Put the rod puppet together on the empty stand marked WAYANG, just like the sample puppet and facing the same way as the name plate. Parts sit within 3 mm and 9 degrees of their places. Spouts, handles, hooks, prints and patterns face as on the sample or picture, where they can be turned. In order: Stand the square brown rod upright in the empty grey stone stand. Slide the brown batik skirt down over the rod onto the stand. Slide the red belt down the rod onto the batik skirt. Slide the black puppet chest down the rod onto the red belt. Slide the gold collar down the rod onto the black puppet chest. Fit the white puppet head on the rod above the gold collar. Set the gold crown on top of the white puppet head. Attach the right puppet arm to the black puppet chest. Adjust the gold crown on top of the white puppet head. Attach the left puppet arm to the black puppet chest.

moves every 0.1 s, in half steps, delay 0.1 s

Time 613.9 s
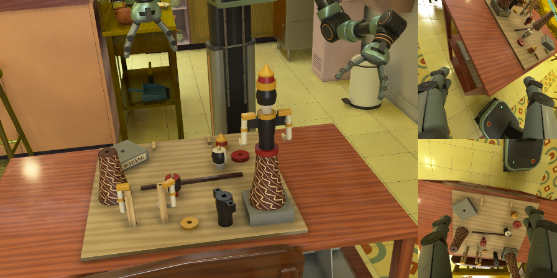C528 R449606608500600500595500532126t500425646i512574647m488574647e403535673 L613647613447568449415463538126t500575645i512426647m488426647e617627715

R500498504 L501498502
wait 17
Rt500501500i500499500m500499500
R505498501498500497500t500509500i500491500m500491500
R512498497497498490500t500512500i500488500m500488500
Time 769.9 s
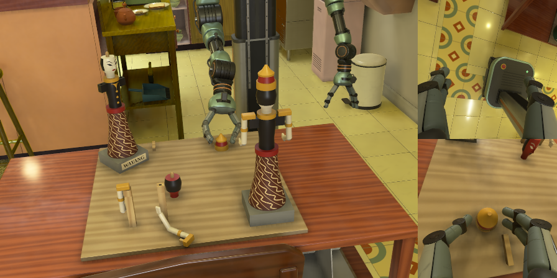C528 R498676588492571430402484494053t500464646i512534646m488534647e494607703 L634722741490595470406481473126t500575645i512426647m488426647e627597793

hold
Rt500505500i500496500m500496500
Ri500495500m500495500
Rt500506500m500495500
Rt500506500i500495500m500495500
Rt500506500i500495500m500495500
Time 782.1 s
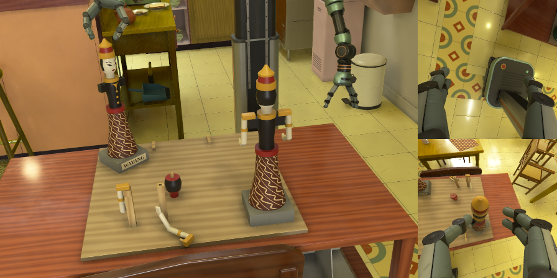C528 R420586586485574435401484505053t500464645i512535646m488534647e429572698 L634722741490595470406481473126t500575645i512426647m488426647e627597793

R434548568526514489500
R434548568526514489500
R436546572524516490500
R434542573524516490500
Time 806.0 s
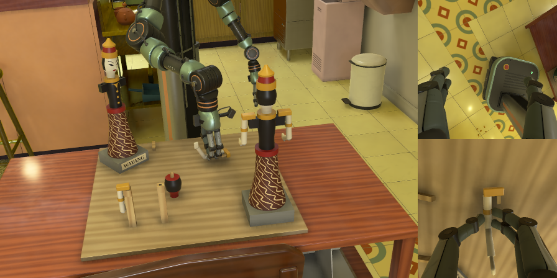C528 R490676566500600500539500408009t500488645i512515646m488513646e443603628 L551735795516595473458481411126t500575645i512426647m488426647e507609824

R500514500
R500514500
R499510503
R499504503
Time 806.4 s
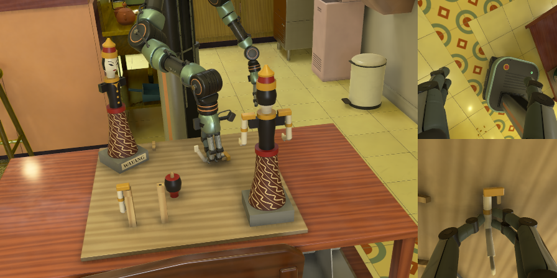C528 R490678566500600500539500408009t500488645i512515646m488513646e444604629 L551735795516595473458481411126t500575645i512426647m488426647e507609824

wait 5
R498498501
hold
hold
Rt500506498i500494498m500494498
Rt500499500i500499500m500499500
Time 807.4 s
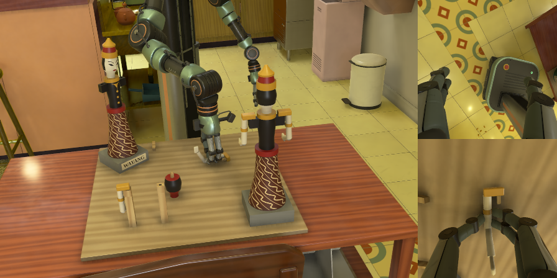C528 R490679566500600500539500408009t500488645i512515646m488513646e444604629 L551735795516595473458481411126t500575645i512426647m488426647e507609824

Rt500499500i500502500m500502500
Rt500498500i500503500m500503500
Rt500497500i500504500m500504500
Rt500492500i500507500m500507500
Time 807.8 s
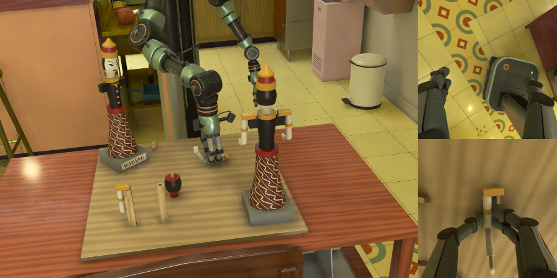C528 R490679566500600500539500408014t500485646i512517647m488515647e444604629 L551735795516595473458481411126t500575645i512426647m488426647e507609824

Ri500505500
Ri500503500
hold
Rt500499500
hold
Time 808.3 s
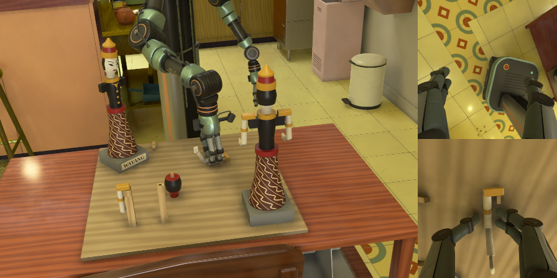C528 R490679566500600500539500408028t500477646i512522647m488522647e444604629 L551735795516595473458481411126t500575645i512426647m488426647e507609824

hold
R492486498
R483474492
R470466485
R464466482
R468474478
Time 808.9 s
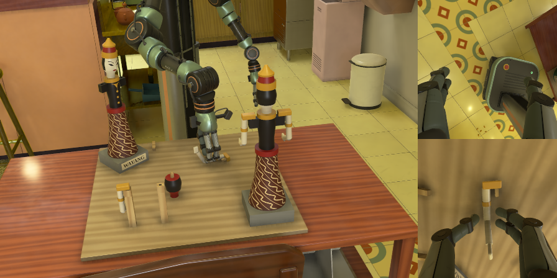C528 R488676565500600500539500408028t500477646i512522647m488522647e441601627 L551735795516595473458481411126t500575645i512426647m488426647e507609824

R481486476
R494494475
R497498476
R501500478
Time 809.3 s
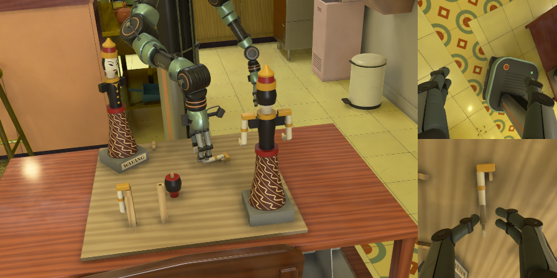C528 R482672560500600500539500408028t500477646i512522647m488522647e440598625 L551735795516595473458481411126t500575645i512426647m488426647e507609824

R500502481
R500502481
R499502479
R501502478
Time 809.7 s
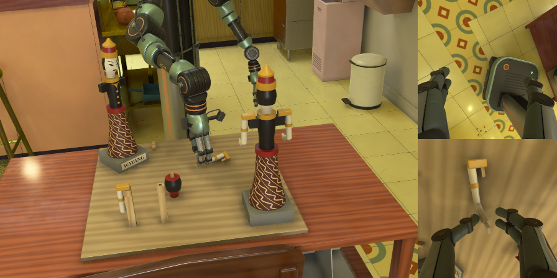C528 R482673555500600500539500408028t500477646i512522647m488522647e445598623 L551735795516595473458481411126t500575645i512426647m488426647e507609824

R500504481
R501502490
hold
hold
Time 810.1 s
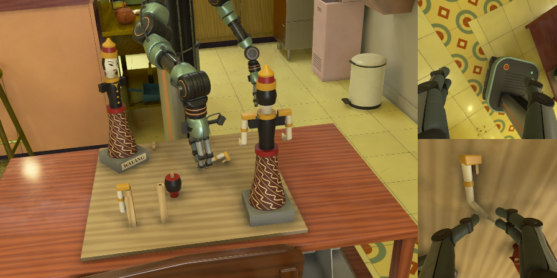C528 R482674551500600500538500408028t500477646i512522647m488522647e450597621 L551735795516595473458481411126t500575645i512426647m488426647e507609824

hold
hold
hold
hold
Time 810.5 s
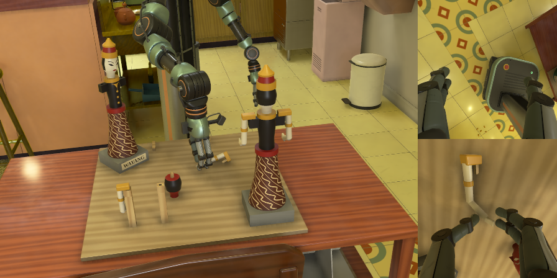C528 R482674551500600500539500408028t500477646i512522647m488522647e450597621 L551735795516595473458481411126t500575645i512426647m488426647e507609824

hold
hold
hold
R499486503498500501500
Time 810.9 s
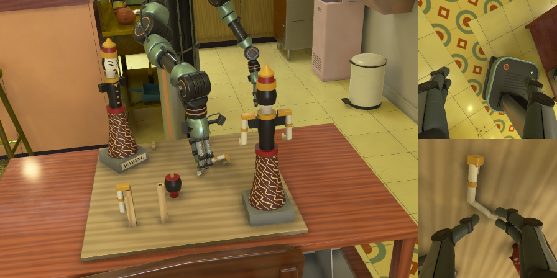C528 R482674551500600500539500408028t500477646i512522647m488522647e450597621 L551735795516595473458481411126t500575645i512426647m488426647e507609824

R500470500497502502500
R507450496492508507500
R515440493489512513500
R527432491485516518500
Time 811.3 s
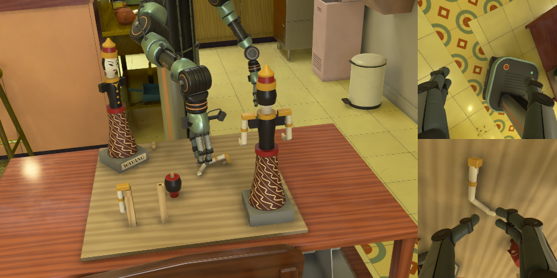C528 R483669550498600498537499407028t500477646i512522647m488522647e447596621 L551735795516595473458481411126t500575645i512426647m488426647e507609824

R536434494485518521500
R542442500485518521500
R542456507486516520500
R532470511490512515500
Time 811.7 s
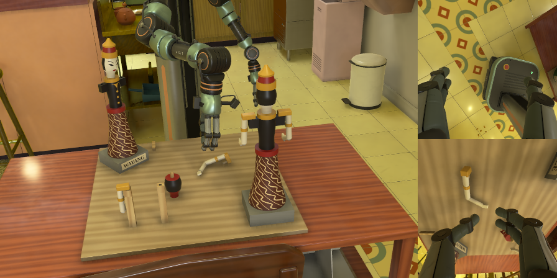C528 R489656549483598489526493404028t500477646i512522647m488522647e453597621 L551735795516595473458481411126t500575645i512426647m488426647e507609824

R521482511495508510500
R509492506496504505500
hold
hold
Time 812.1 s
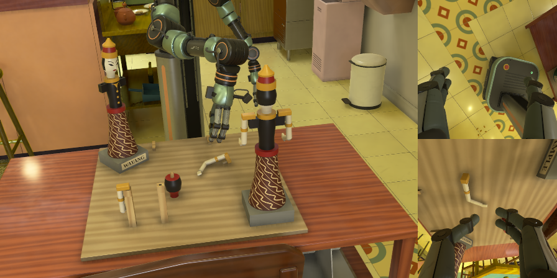C528 R494652550475596485520490403028t500477646i512522647m488522647e460599622 L551735795516595473458481411126t500575645i512426647m488426647e507609824

hold
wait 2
R498498504
hold
hold
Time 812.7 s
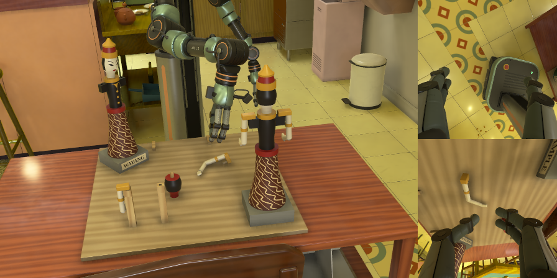C528 R494652550475596485520490403028t500477646i512522647m488522647e460599622 L551735795516595473458481411126t500575645i512426647m488426647e507609824

hold
R498504501 L500504500
R500516500e502518499 L501518502e500518500
R501534502e502536499 L500534500e498536501
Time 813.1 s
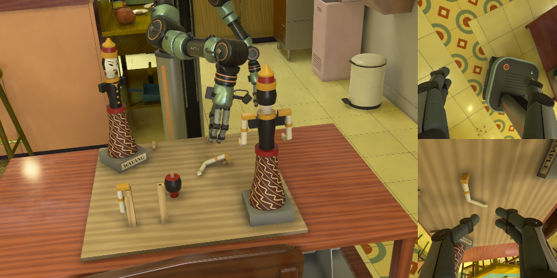C528 R493653550475596485520490403028t500477646i512522647m488522647e460599622 L551735795516595473458481411126t500575645i512426647m488426647e507609824

R499544503e502546499 L498546501e498546501
R499546503e500546500 L498548501e501546497
R498542501e500544500 L499544503e500544500
R499526503e499534498 L499528503e499530505
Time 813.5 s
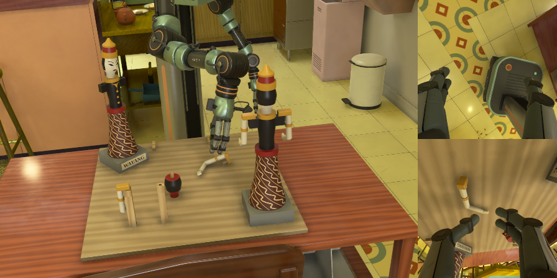C528 R494662550475596485520490403028t500477646i512522647m488522647e460608622 L551745795516595473458481411126t500575645i512426647m488426647e507618823

L499510503
hold
hold
hold
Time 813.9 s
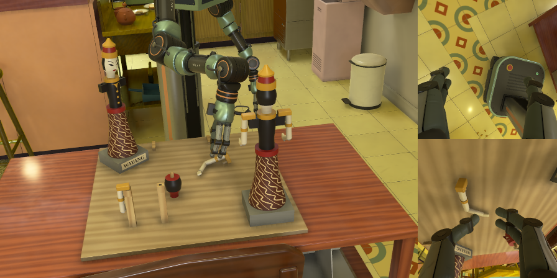C528 R493665550475596485520490403028t500477646i512522647m488522647e460612622 L551747795516595473458481411126t500575645i512426647m488426647e507621824

R510494508498504504500
R522492517495508510500
R541492536490514518500
R549496550488520523500
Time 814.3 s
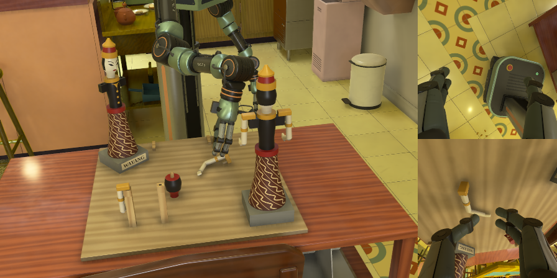C528 R496664552470594484517488402028t500477646i512522647m488522647e463613623 L551747795516595473458482411126t500575645i512426647m488426647e507622824

R550504556488522526500
R540514551488520523500
R524518535492514517500
R509514518496508509500
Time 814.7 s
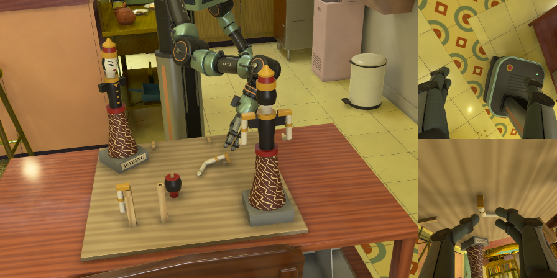C528 R505666563452586482505482402028t500477646i512522647m488522647e477617630 L551747795516595473458481411126t500575645i512426647m488426647e507622824

R499506505
hold
R498500501500500500500
hold
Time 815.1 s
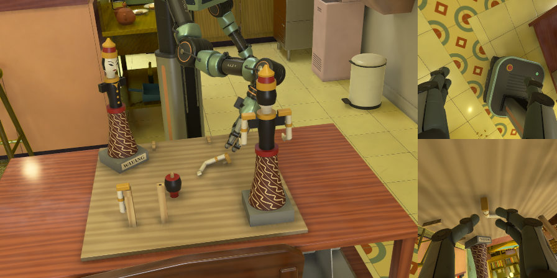C528 R506667564450585482504482402028t500477646i512522647m488522647e481618632 L551747795516595473458481411126t500575645i512426647m488426647e507622824

hold
hold
hold
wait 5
R493510500500498500500t500499500m500501500
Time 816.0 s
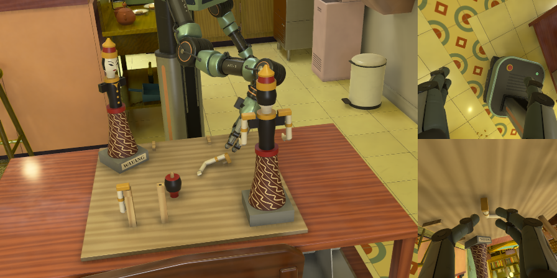C528 R506667564449584482504482402028t500477646i512522647m488522647e481618632 L551747795516595473458481411126t500575645i512426647m488426647e507622824

R486522499501496497500
R481532500502494496500
R481534500501494495500
R486532499502496496500
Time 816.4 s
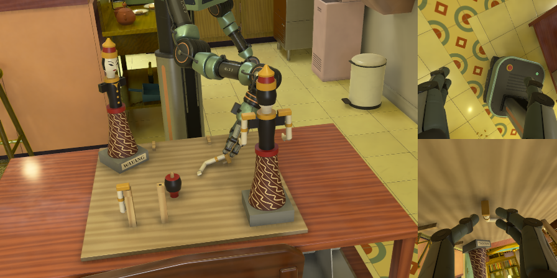C528 R503672563451585482507483402029t500476646i512522647m488522647e479619632 L551747795516595473458481411126t500575645i512426647m488426647e507622824

R488526500
R495514499
hold
R498498501
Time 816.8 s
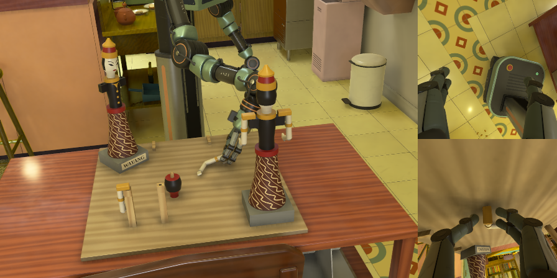C528 R502677563453586482508484402029t500476646i512522647m488523647e477620633 L551747795516595473458481411126t500575645i512426647m488426647e507622824

hold
Rt500505500i500495500m500496500
Rm500495500
Rt500505500i500495500m500495500
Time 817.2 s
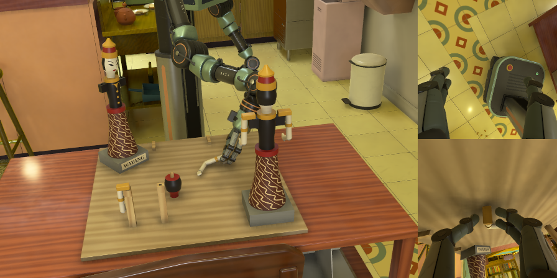C528 R501677563453586482508483402028t500477646i512522647m488522647e477620633 L551747795516595473458481411126t500575645i512426647m488426647e507622824

Rt500505500i500495500m500495500
Rt500505500i500495500m500495500
Rt500505500i500495500m500495500
Rt500505500i500494500m500495500
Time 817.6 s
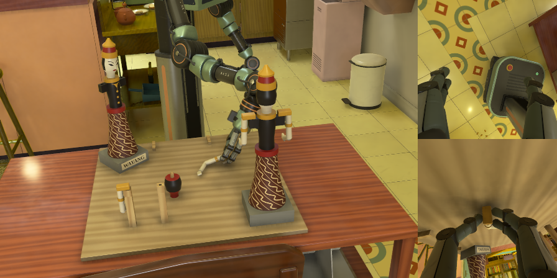C528 R501677563453586482508483402014t500484646i512515647m488515647e477620633 L551747795516595473458481411126t500575645i512426647m488426647e507622824

Rt500501500i500499500m500499500
Rt500506497i500495498m500495498
Rt500512494i500491495m500491496
Rt500516492i500487494m500488495
Rt500515493i500488495
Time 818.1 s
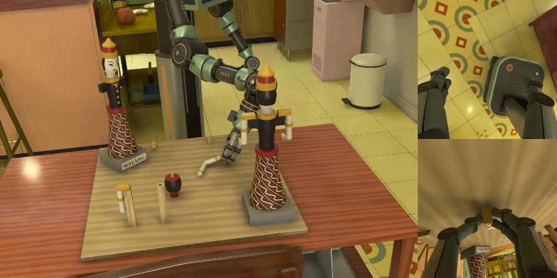C528 R502677563453586482508483402011t500486646i512514647m488514647e477620633 L551747795516595473458481411126t500575645i512426647m488426647e507622824

hold
hold
R498486501
R498474501
R495464496
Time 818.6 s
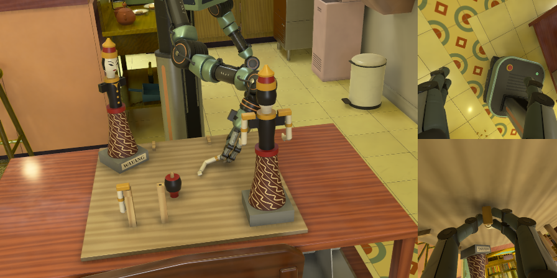C528 R502676563453586482508483402010t500486645i512513646m488513646e476620633 L551747795516595473458481411126t500575645i512426647m488426647e507622824

R488458488497500499500
R475444471496502498500
R460432454495504496500
R450424441493504492500
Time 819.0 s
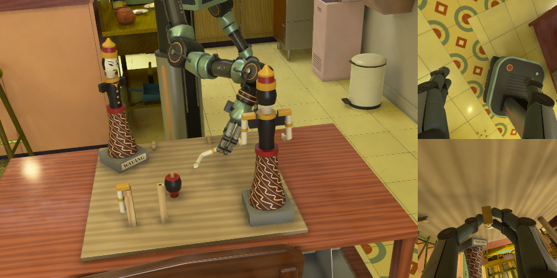C528 R498666559454586480507481402010t500486645i512513646m488513646e473618630 L551747795516595473458481411126t500575645i512426647m488426647e507622824

R446424434492502491500
R445424437492502491500
R447418439492502491500
R450416444493500488500
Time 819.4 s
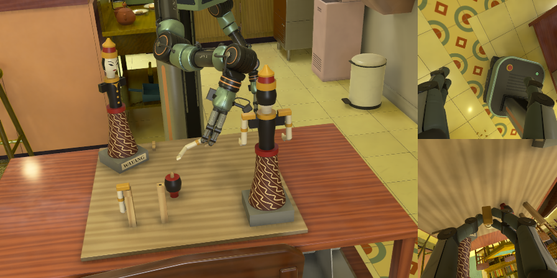C528 R488651546458588477503476403010t500486645i512513646m488513646e464611622 L551747795516595473458481411126t500575645i512426647m488426647e507622824

R451412446492500486500
R452408452492498486500
R456402454491498485500
R462402460491496485500
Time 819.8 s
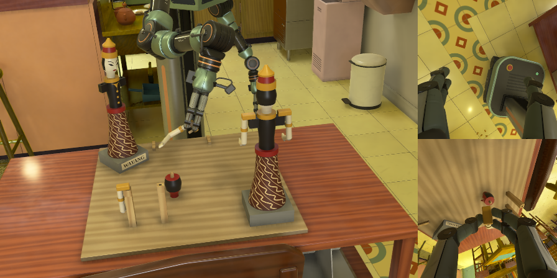C528 R478633534467590471502470405010t500486645i512513646m488513646e453600614 L551747795516595473458481411126t500575645i512426647m488426647e507622824

R468398466491494482500
R478392476491490477500
R490390487493486474500
R512400504497482472500
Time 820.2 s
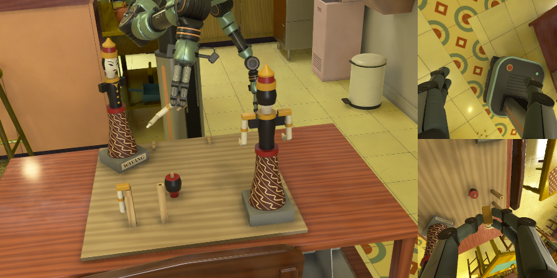C528 R473613527482592464502464407010t500486645i512513646m488513646e442588610 L551747795516595473458481411126t500575645i512426647m488426647e507622824

R530412519500480472500
R549436531502478473500
R554458535506480475500
R546478530507484481500
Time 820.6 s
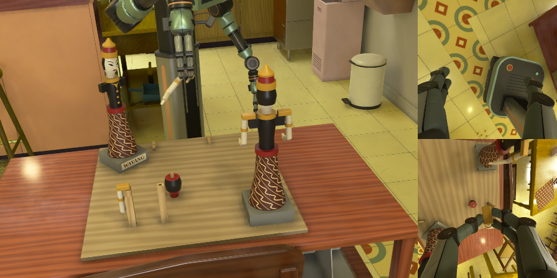C528 R480597531505593464508463407010t500486645i512513646m488513646e433577609 L551747795516595473458481411126t500575645i512426647m488426647e507622824

R530490522505490490500
R517496513
R506498506501498497500
hold
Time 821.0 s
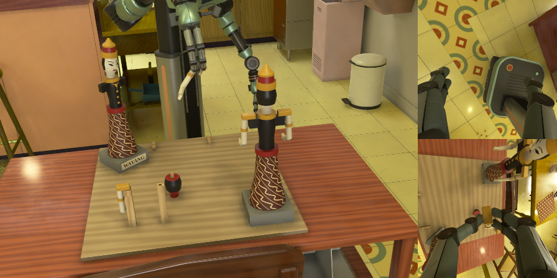C528 R486595535513594467512466407010t500486645i512513646m488513646e433575609 L551747795516595473458481411126t500575645i512426647m488426647e507622824

hold
hold
B498497500
B494491500
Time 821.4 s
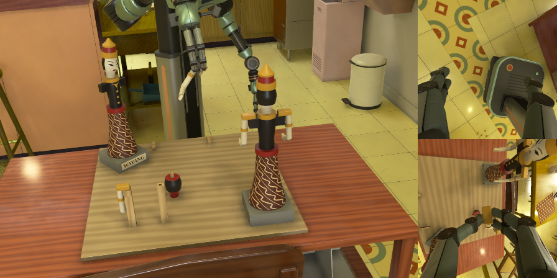C528 R486595535514593467512466407010t500486645i512513646m488513646e432575609 L551747795516595473458481411126t500575645i512426647m488426647e507622824

B489483500
B484476500
R487500498 B480470500
B476464500
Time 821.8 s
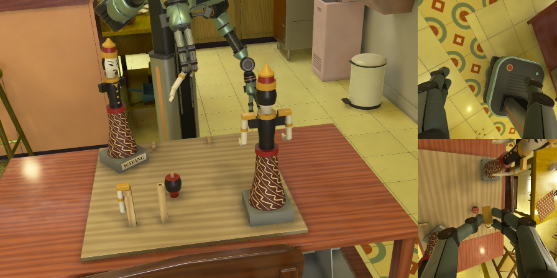C528 R479595532514594467512466407010t500486645i512513646m488513646e426575606 L543747792516595473458481411126t500575645i512426647m488426647e500622821

B473458500
B469452500
B466449499
B463445499
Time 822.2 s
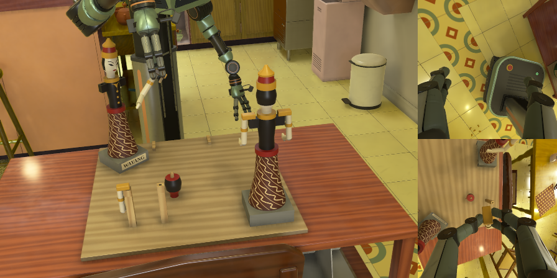C528 R459595524514594467512466407010t500486645i512513646m488513646e407575599 L523747784516595473458481411126t500575645i512426647m488426647e482622814

B461442499
B460439500
B458437500
B458437500
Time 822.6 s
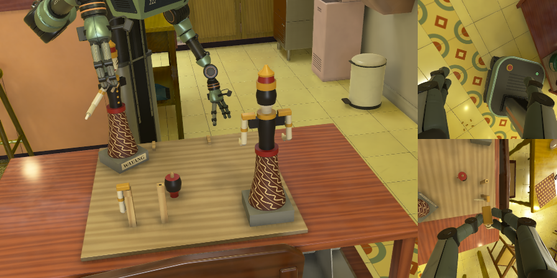C528 R431595513514593467512466407010t500486645i512513646m488513646e381575589 L496747773516595473458481411126t500575645i512426647m488426647e456622804

B458436500
B460438500
B460439499
B461441499
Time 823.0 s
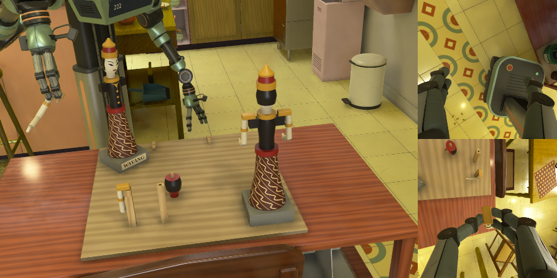C528 R402595502514594467511466407010t500486645i512513646m488513646e352575577 L467747762516595473458482411126t500575645i512426647m488426647e427622792

B463445500
B466449500
Rt500514495m500488495 B469453500
B472457499
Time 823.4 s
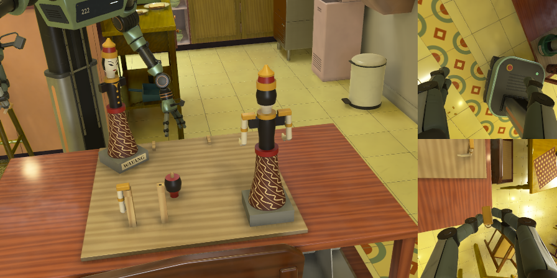C528 R377595492514593467511466407010t500486645i512513646m488513646e326575567 L442747752516595473458482411126t500575645i512426647m488426647e402622782

B475463500
B479469500
B484476500
B489483500
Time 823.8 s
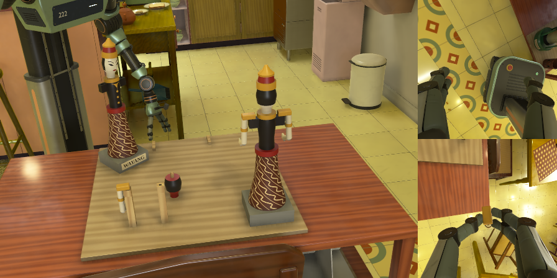C528 R360595486514594467511466407010t500486646i512513646m488513646e309575561 L426747746516595473457482411126t500575645i512426647m488426647e384622775

B493490500
hold
hold
hold
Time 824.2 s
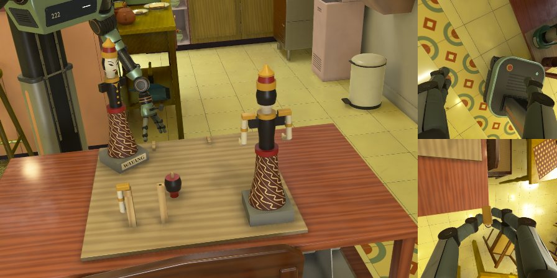C528 R356595484514593467511466407010t500486646i512513646m488513646e303575558 L422747744516595473457482411126t500575645i512426647m488426647e378622773

hold
hold
hold
hold
